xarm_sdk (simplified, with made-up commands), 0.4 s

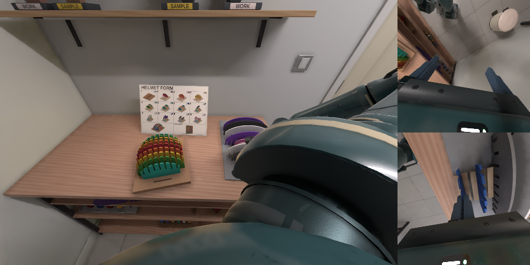R 148 -504 88, 0 0 -100, 67 -74 -1, 3. L 271 330 458, 1 0 -100, 0 100 0, 110. Base. Head -45 41. Camera 89 -60 586, 54 -54 -65, -71 -71 0
right.set_servo_cartesian([148.1, -503.7, 88.3, -179.7, 0.0, 42.3])
right.set_gripper_position(21)
left.set_servo_cartesian([270.6, 330.4, 458.0, 179.9, 0.4, -180.0])
left.set_gripper_position(850)
base.move(0.0, 0.0, 0.0)
head.move(-44.9, 40.5)

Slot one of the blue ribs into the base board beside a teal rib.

right.set_servo_cartesian([152.5, -499.6, 117.5, -179.7, 0.0, 42.4])
right.set_gripper_position(0)
